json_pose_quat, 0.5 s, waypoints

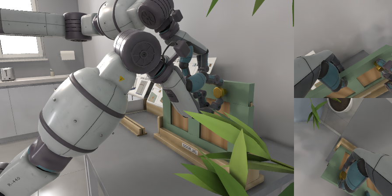R 743 -371 240, 100 3 0, 0 2 -100, 16, tips 20 31 153, 23 80 154, 9 56 79. L 783 -235 256, 3 -3 -100, -100 0 -3, 14, tips 22 -39 153, 29 -74 155, 6 -74 154. Base. Camera 347 -731 342, 45 87 -21, 88 -47 -4
{"right": {"position": [0.743, -0.371, 0.240], "rotation": [0.513, -0.503, 0.496, -0.488], "gripper": 0.016, "thumb": [0.020, 0.031, 0.153], "index": [0.023, 0.080, 0.154], "middle": [0.009, 0.056, 0.079]}, "left": {"position": [0.783, -0.235, 0.256], "rotation": [0.002, 0.708, -0.706, 0.022], "gripper": 0.014, "thumb": [0.022, -0.039, 0.153], "index": [0.029, -0.074, 0.155], "middle": [0.006, -0.074, 0.154]}, "base": [0.000, 0.000, 0.000]}

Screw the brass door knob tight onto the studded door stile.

{"right": {"position": [0.743, -0.372, 0.241], "rotation": [0.183, -0.684, 0.164, -0.687], "gripper": 0.020, "thumb": [0.021, 0.030, 0.153], "index": [0.022, 0.086, 0.154], "middle": [0.009, 0.055, 0.086]}, "left": {"position": [0.783, -0.236, 0.257], "gripper": 0.000, "thumb": [0.024, -0.061, 0.146], "index": [0.029, -0.057, 0.148], "middle": [0.006, -0.068, 0.151]}}
